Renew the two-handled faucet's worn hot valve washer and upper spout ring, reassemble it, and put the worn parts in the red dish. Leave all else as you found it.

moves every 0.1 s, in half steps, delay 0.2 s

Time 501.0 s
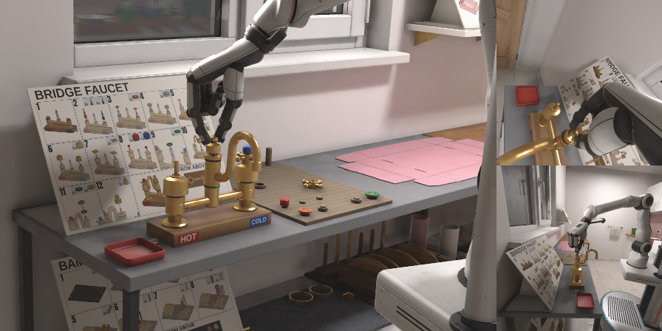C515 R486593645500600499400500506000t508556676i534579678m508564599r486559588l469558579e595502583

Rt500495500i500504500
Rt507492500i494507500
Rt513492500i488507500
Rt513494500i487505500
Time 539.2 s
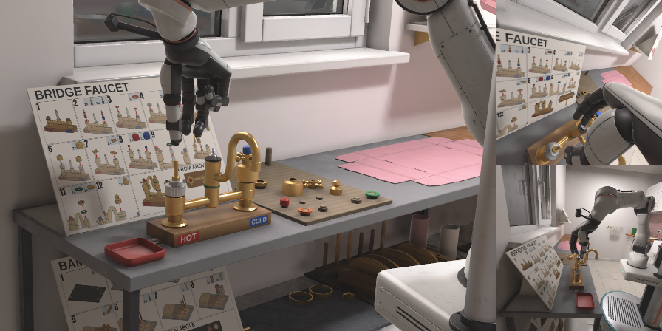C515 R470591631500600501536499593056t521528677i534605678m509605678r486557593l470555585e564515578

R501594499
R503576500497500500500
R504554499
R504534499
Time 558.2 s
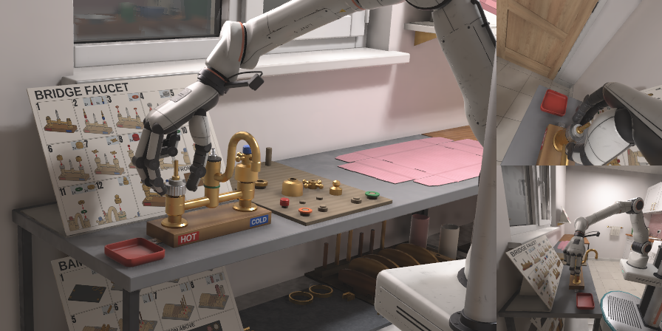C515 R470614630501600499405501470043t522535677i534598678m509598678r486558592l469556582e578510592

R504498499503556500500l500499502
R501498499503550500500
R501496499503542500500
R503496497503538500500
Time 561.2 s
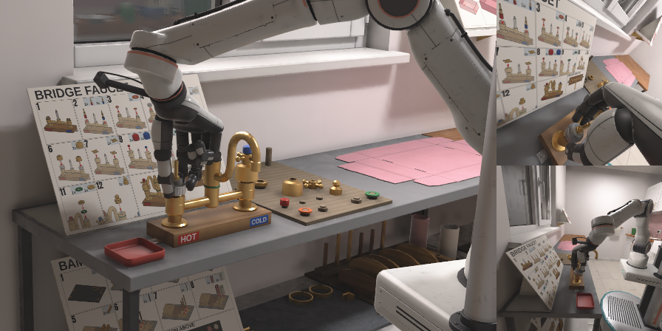C515 R470614629500600500539500592042t522535677i534598678m509598678r486557594l470555585e559519578

hold
hold
Rt500505500i500496500m500496500
hold
Rt499500500i500496500m500495500
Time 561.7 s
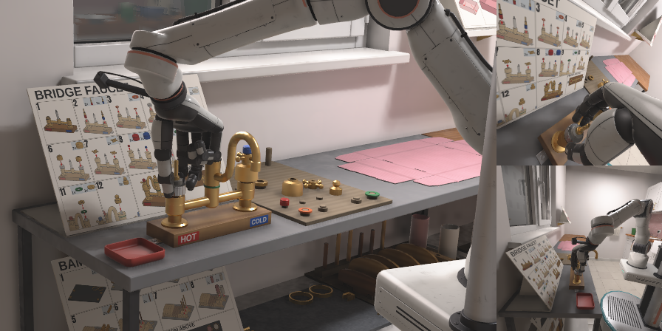C515 R470614629501600500539500592042t522535677i534598678m509598678r486557594l470555585e559519578

R503498500499496501500t500499499i500496500m500495500
R501498499499484501500i500496500m500495500
R501498499500470500500i500496500m500495500
R501498499501454501500i500501500m500495500
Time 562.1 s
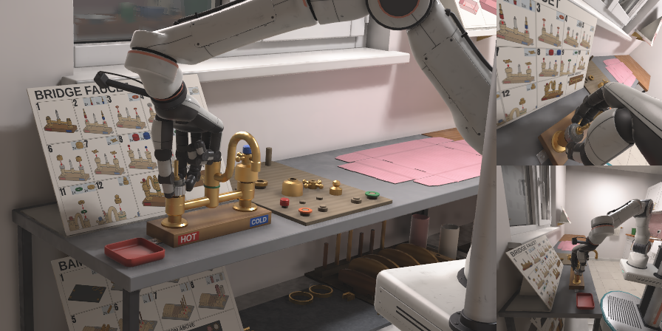C515 R470614629500600500537500593035t521535676i534592678m509591678r486557594l470555585e560518578

R501496499501442501500t500504500i500498499m500499499r500501499
R501496499500436503500t501508499i499496499m500498498r500500496l500501497
R500496497500434503500t501512498i499494499m500496498r500500496l501500496
R501496499500434503500r500500496l501501496
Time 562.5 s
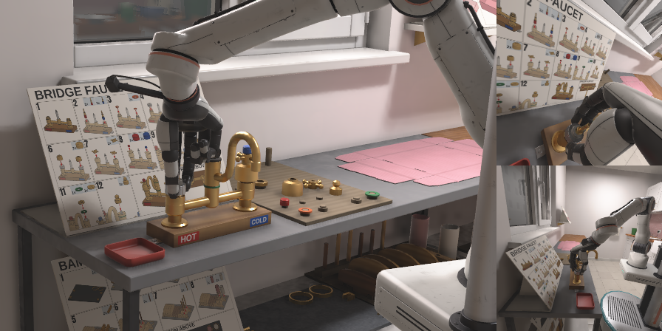C515 R470614629501600500501500600033t522536676i534592678m509588678r486557593l470556584e570511577

R500496500500434503500t500510498i499492498m500494498r500500496l501501496
R501496499500434503500r500500496
R501496499499436501500r500501496l500501497
R501496499499444501500t501510498r500501496l500501497
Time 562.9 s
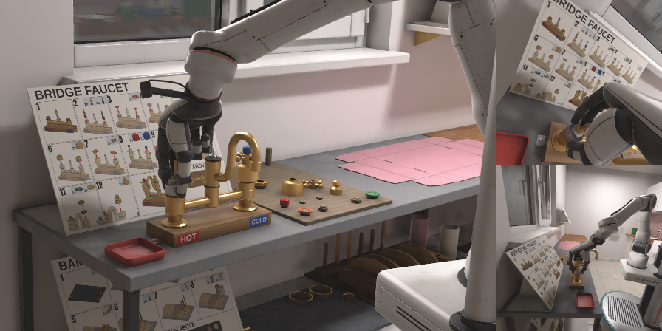C515 R470614629501600500453500588031t521538676i534591678m509588678r486557588l470557579e581506578

R503496497498454504500
R503496497498458504500r499501496l500501497
R503496497499462501500
R503496497499464501500
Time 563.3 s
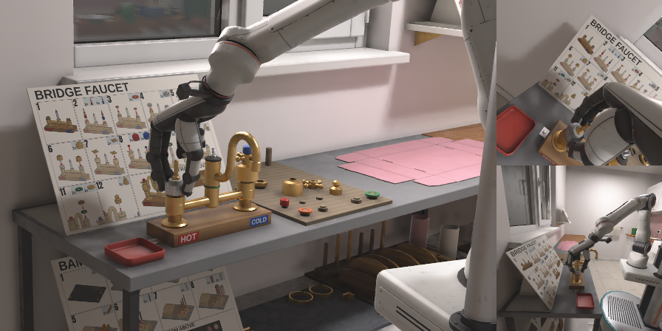C515 R470614629501600500425501566031t521538676i534591678m509588678r486558584l470558575e585505579

R503496497499466501500r500502498l500501498
R503496497499466501500
R503496497499464501500
R503496497496464501500r499502499
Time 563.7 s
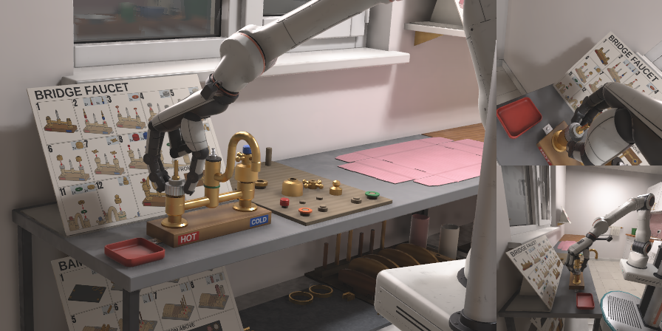C515 R470614630501600501410500543031t521539676i534591678m509589678r486559580l469559573e586505581

R503496497496464501500
R503496497499460501500
R503494497499454501500
R502494496497448500500
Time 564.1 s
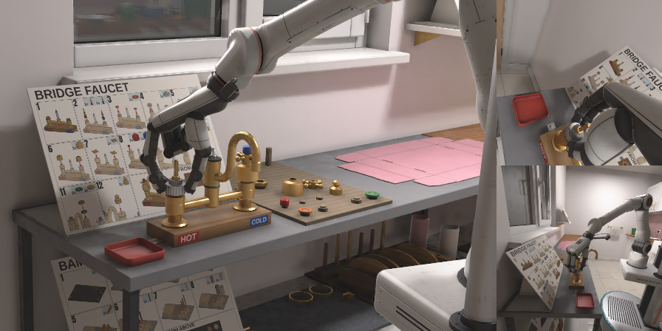C515 R469614630500600501401500513031t521539676i534592678m509589678r485561579l469560572e584506585

R502494496496442501500
R503494497496438501500
R503494497497434500500
R503494497497434500500
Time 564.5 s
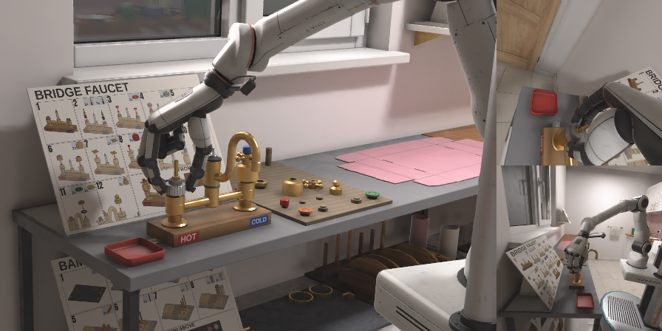C515 R469614630500600501402500478031t521539676i534591678m509589678r485561579l469560572e580509590

R503494497497434500500
R503494497496434498500
R503496497497434497500
R503496497499436499500
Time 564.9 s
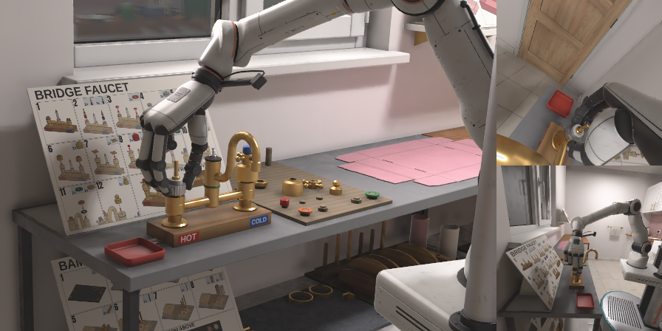C515 R469614629499600501429500430031t521539676i534591678m509589678r485561579l469560572e568518600

R503494497499436499500
R503496497497438497500
R503496497499448496500
R504496499500462497500
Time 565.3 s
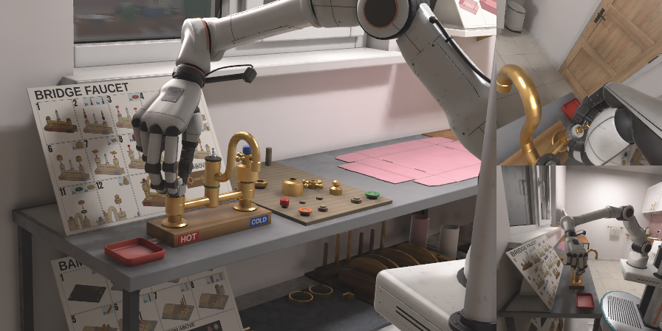C515 R469614629499600501471500404031t521539676i534591678m509589678r485561579l469560572e557531606

R503496500499480499500
hold
hold
Rt502508498i499494498m500495498
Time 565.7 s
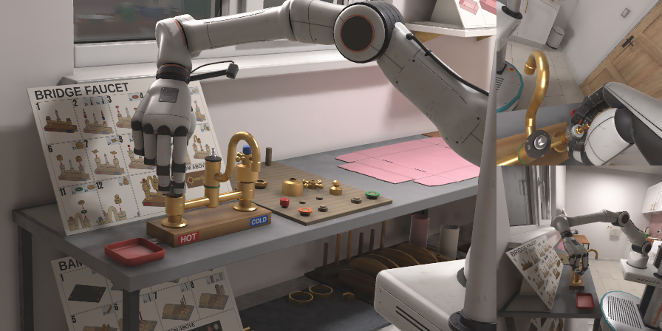C515 R469614629499600500494500400031t521539676i534591678m509589678r485561579l469560572e552537607

R504496499501504499500t501503500i500498500m500498500
R504496499501516499500t500499500i500501500m500501500
R504496499500530500500t500499500i500501500m500501500
R504496502500548500500t500498500i500502500m500502500
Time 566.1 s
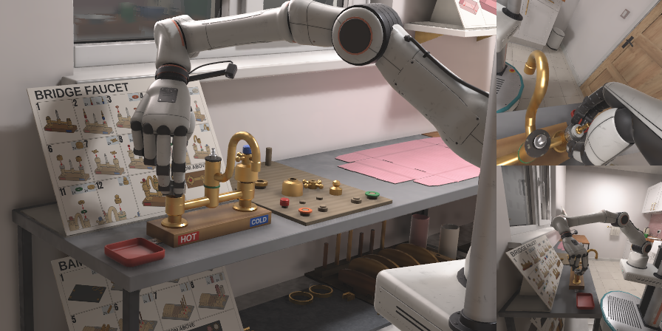C515 R469614629500600500493500400031t521538676i534592678m509589678r485561579l469560572e552537607

R504496502500560500500t500498500i500503500m500502500
R503496500500566503500t500496500i500504500m500503499
R503498500500568503500t500498500m500503499
R504496499500568503500t501500500r500500501l500500501
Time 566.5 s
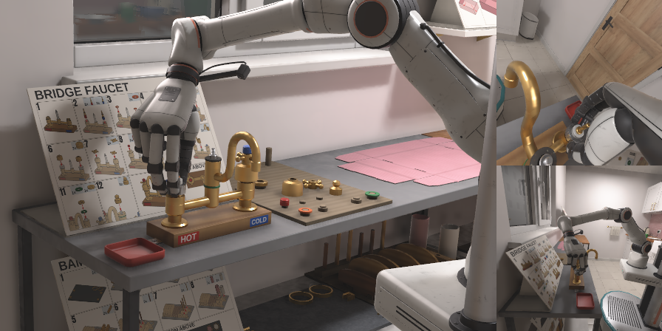C515 R469613629502600500457500410038t521536676i534595678m509593679r485561579l469560572e562525604

R504496499503568503500i500501500m500504500r501499502l499499502
R504496499503568503500r501497509l500497507
R504498499501566504500r500498506l501497509
R504498499501566504500r500496506l501499505
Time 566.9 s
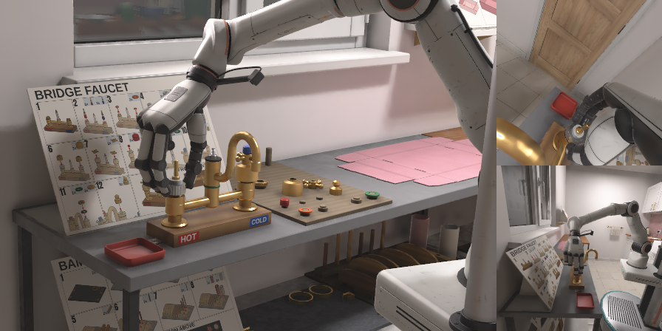C515 R469613629502600500419501442042t521535676i534598678m509597678r486560581l468559573e573514596

R504496499501566501500r500497505l501500502
R504496499501562501500l501500502
R504498499503556500500
R503498497503550500500r500501502l500500502
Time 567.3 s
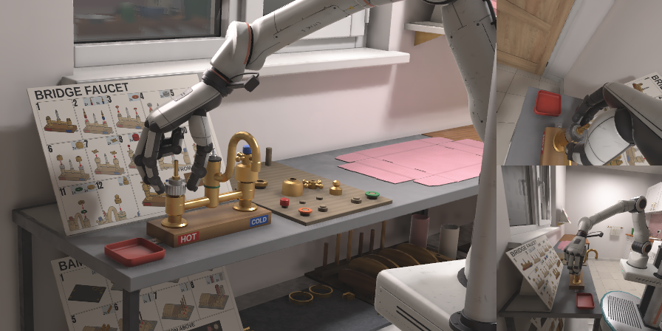C515 R469613629501600499401501486042t521535676i534598678m509598678r486555590l469557581e582508588

R501498499503544503500l500499502
R501498499503540503500r500501502
R503498497503538500500l501499501
R503498497503536500500
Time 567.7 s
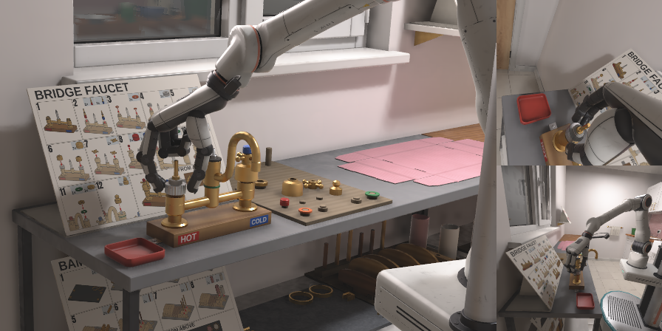C515 R470613629501600499402501518042t521535676i534598678m509598678r486556592l469556583e585505584

R503498497501536501500
R501498499500536500500
R501498499500536500500
R501500499503538500500
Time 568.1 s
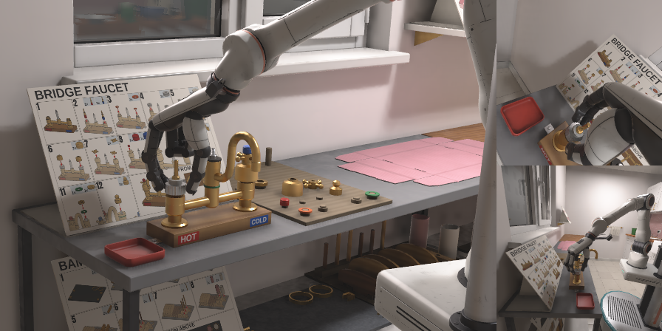C515 R470613629500600499412501547042t521535676i534598678m509598678r486556593l470555584e586504580

R503498497503542500500
R502498496500546500500
R500498497500554500500
R501500499503562500500
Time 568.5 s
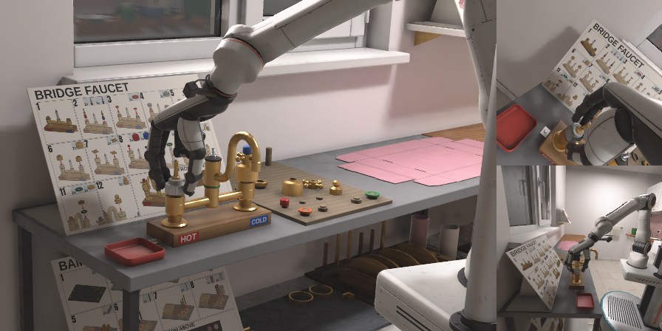C515 R470613629500600499429501571042t521535676i534598678m509598678r486556593l470555584e584505578

R500500497503566500500
R502502496501566499500
R502502496500564497500
R503502497499566499500
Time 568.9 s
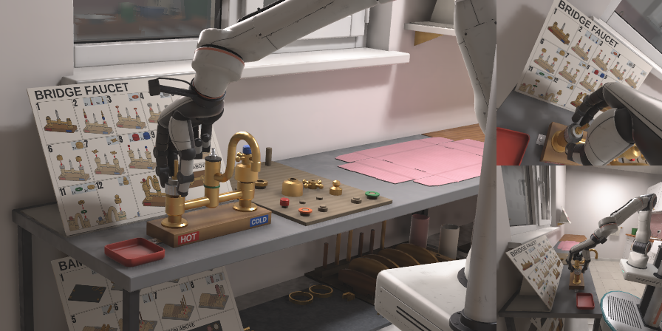C515 R470613629499600500463500593042t521535676i534598678m509598678r486556593l470555584e579507577

R503502497500566500500
R502502496500562497500
R502502496500552497500
R502502496499538499500
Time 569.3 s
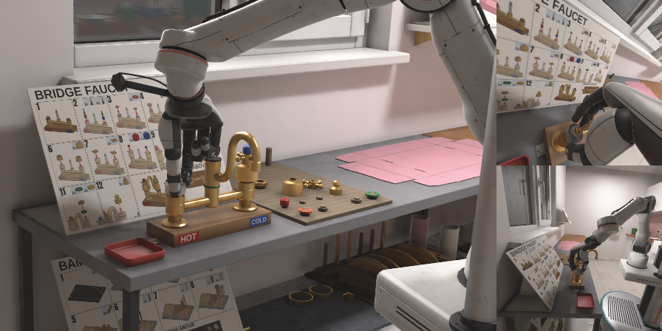C515 R470613629499600500511500599042t521535676i534598678m509598678r486556593l470555584e567513577

R503502497500520500500
R503502500500506500500
R503500500
hold
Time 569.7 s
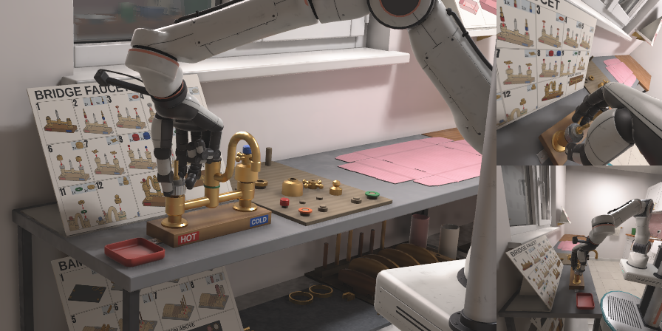C515 R470613629500600500539500592042t521535676i534598678m509598678r486556593l470555584e559518578

Rt500503500i500495500m500497500
Rt500504500i500494500m500495500
Rt500504500i500493500m500495500
Rt500499500i500493500m500495500
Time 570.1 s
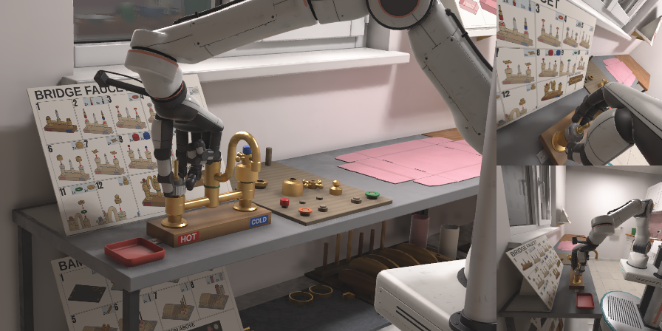C515 R470613629500600500539500592039t522536676i534595678m509596678r486556593l470555584e559519578

R503498500500496500500i499498499m500495500
R503498500500484500500i499499499m500495500
R500498500500468500500m500495500
R500498500500452500500t500504499i500496499m500499499
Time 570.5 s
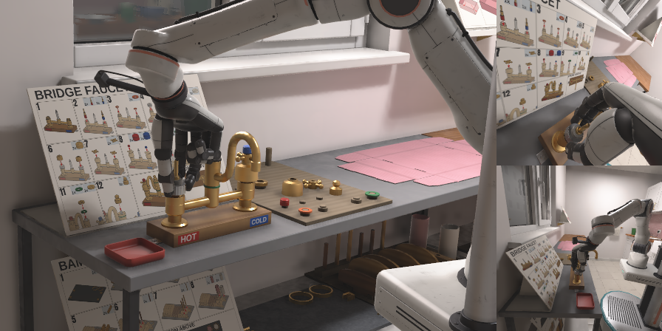C515 R470613629500600500535500594034t522535677i534592678m509590678r486556593l470555584e560518578

R500496500499440501500t500509499i500493499m500497498r499501497l500500497
R501496499500434503500t501513497i499491498m500496497r500500496l501500496
R501494499500434503500m500495498r500500496l501501496
R501494499500434503500t501512497i498491498m499494498r500500496l501501496
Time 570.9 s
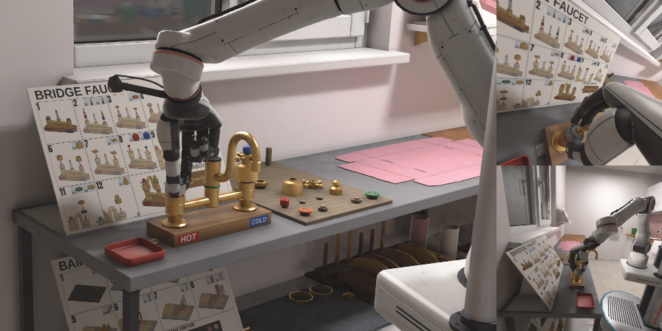C515 R470614629501600500493500600031t522538676i534590678m509589677r486557591l470556582e570511577

R501494499500434503500r500500496l501501497
R501494499500434503500r500501496l500501497
R503496497500436503500m500494498r500501496l500501497
R504496499498444504500
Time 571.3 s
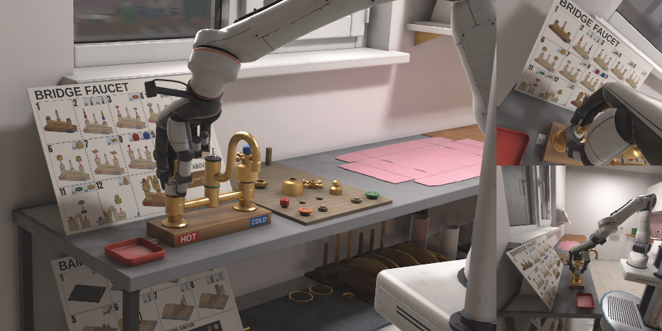C515 R469614629501600500447501585030t522538676i534590679m508588678r486557586l470557577e581506578

R504496499497452503500t500511498r499501496l500501497
R504496499499458501500
R503496497499460501500
R504496499499464501500r500502499l500501499
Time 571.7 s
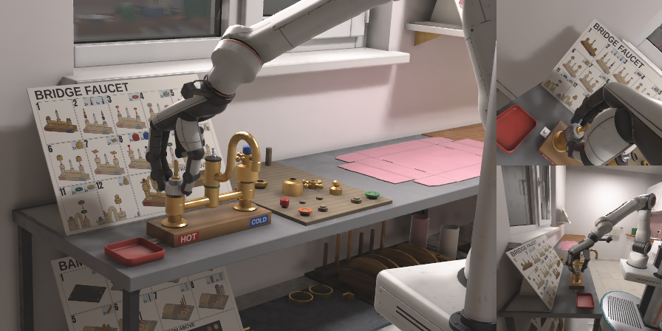C515 R469613629501600500421501562030t522538676i534591679m508589678r486558582l469558574e585505579

R504496499499466501500
R504496499499466501500
R503496500499464501500i499490497r499502499
R503496500499464501500
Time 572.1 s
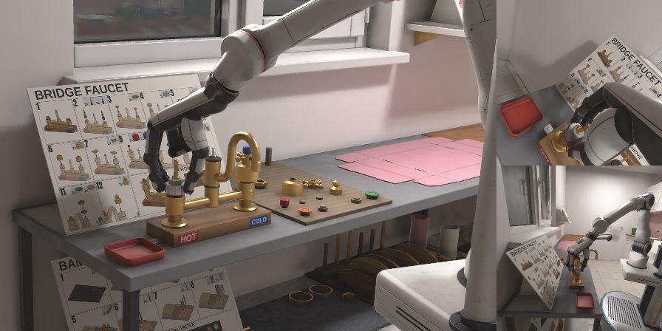C515 R469613629501600501407500535030t522539676i534591679m508589678r486560580l469559573e586505581

R504496499497464500500
R504494499497458500500
R503494500497452503500
R501494499497446503500
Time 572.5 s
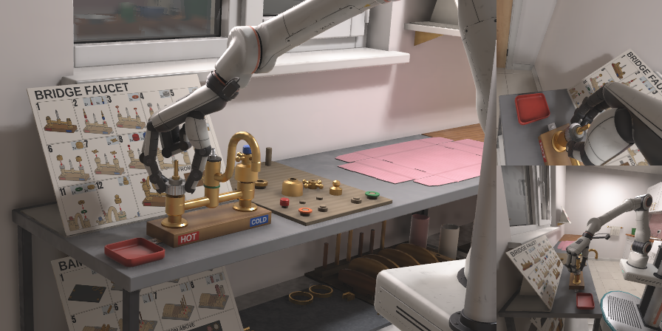C515 R469613630501600501400501507030t522539676i534591679m509589678r485561580l469560573e584506585

R503494497497442500500
R503494500497438500500
R503494500497434500500
R503494500497434500500
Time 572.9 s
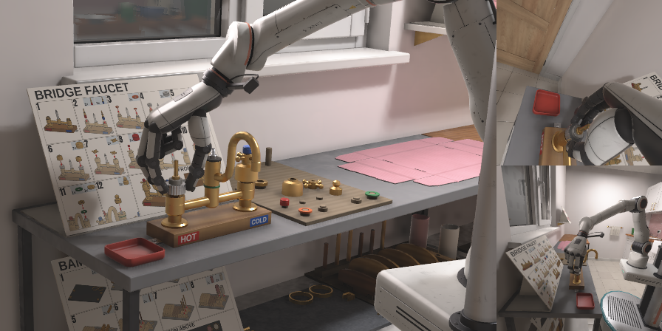C515 R469613629500600501406500465030t522539676i534590679m509589678r485561580l469560573e578510592

R503494500497434500500
R503494500497434500500
R503494500499434499500
R503494500499436499500
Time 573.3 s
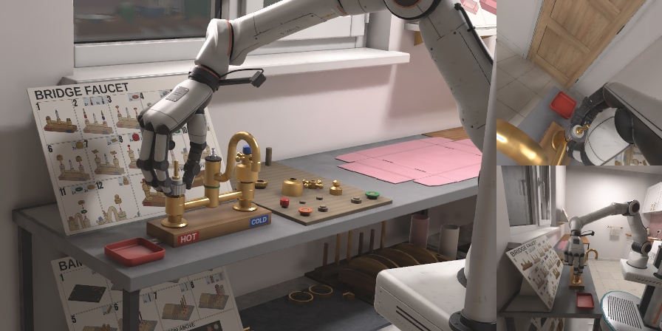C515 R469613629499600501430500428030t522539676i534590679m509589678r485561580l469560573e570516598

R503494500499434499500
R503494500499438499500
R500496500500450497500
R500496500500464497500
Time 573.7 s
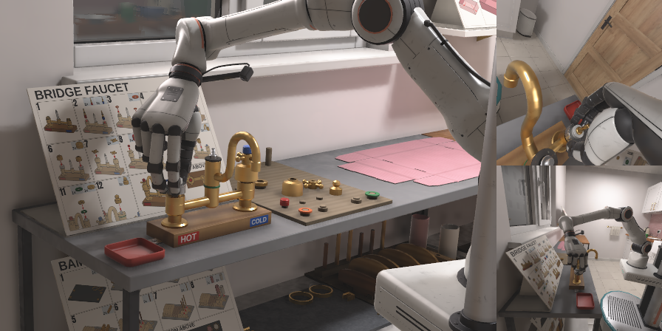C515 R469613629498600500478500403030t522539676i534590679m509589678r485561580l469560573e557531606

R501494501500482497500
hold
hold
R503498500500500500500t499511497i498489497m500495498
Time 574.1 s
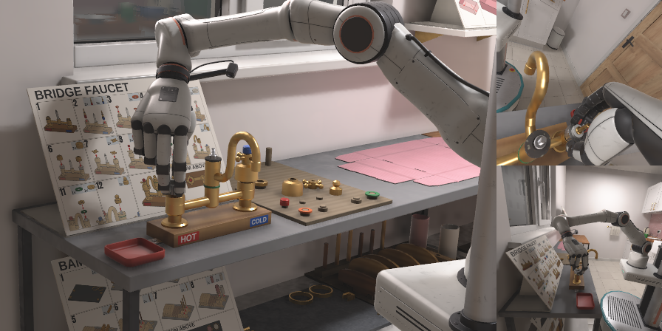C515 R469613629499600500494500400030t522539676i535591679m509589678r485561580l469560573e552537607

hold
hold
hold
R501498499
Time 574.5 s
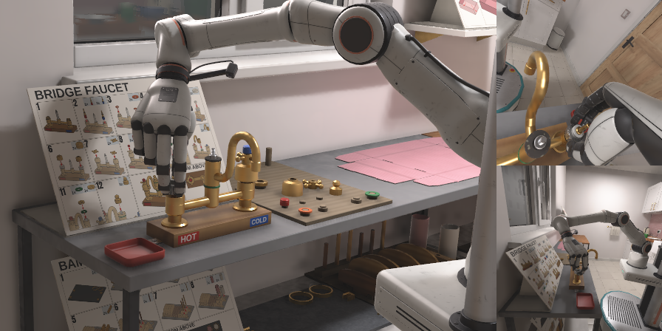C515 R469613629499600500494500400030t522538676i534590679m509589678r485561580l469560573e552537607

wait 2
R503498500
Rt499510498i498491498m500496499
R501496501t500504499i499496499m500498499
R501494501500502500500t500499500i500501500m500501500r501500500l499500500
R501494501501514499500t500499500
R503494500501526499500t500498500i500501500m500501500
R503496500500542500500t500497500i500501500m500502500
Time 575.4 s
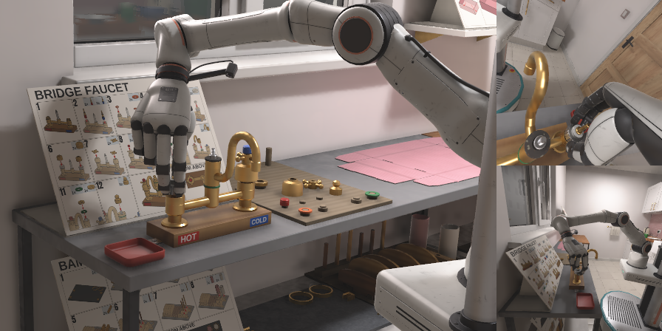C515 R469613629500600500492500400033t522537676i535592679m509590678r486561580l468560572e553536607

R504496502499558501500t500495500i500504499m500505499r499500501l501500501
R504496502500566503500t500497500i499507499m500507499r499498506l502498505
R504496499500566503500t500500501i499505499r500498505l502497507
R504496499501564501500t500502500i499502500r500498509l501498504
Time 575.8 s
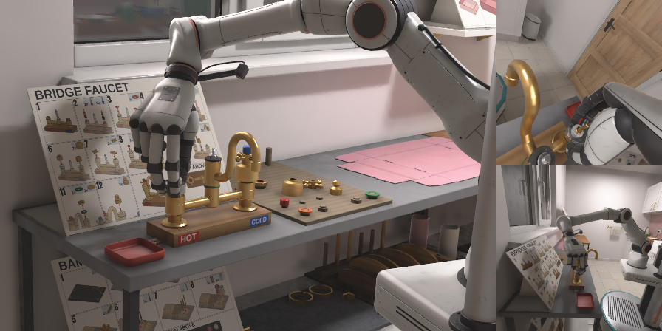C515 R469613629501600499458500409040t522533676i535595678m509594678r486561581l468559573e562525604

R506496500503566503500i500499500l500500502
R504494499501566504500r500499506l500500502
R504496499501566504500r500500503
R504498499501564501500r500500502l501500502
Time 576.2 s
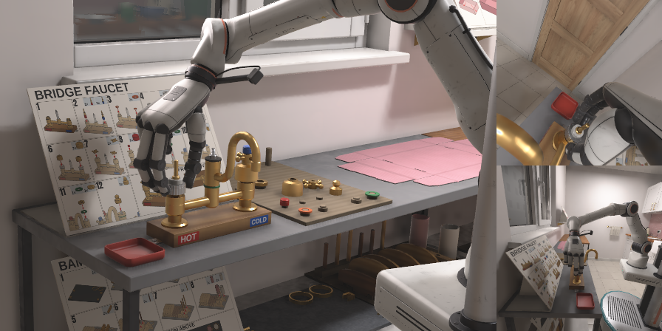C515 R469613629501600499420501440043t522535676i534598678m509598678r486558590l469557579e573514596

R504496499501566501500r500500502l501500502
R503496497503562503500r500499501l500500502
R504496499504554502500l500500502
R504498499503550500500l500499502
